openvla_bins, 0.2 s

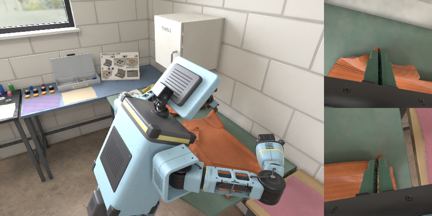R 588 308 1165, 33 70 63, 48 45 -75, 5. L 391 9 1522, 54 52 66, 47 46 -75, 3. Base. Camera 950, -1 -85 -52

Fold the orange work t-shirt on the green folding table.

122 125 122 134 134 119 14 113 120 114 129 128 126 0 128 128 128
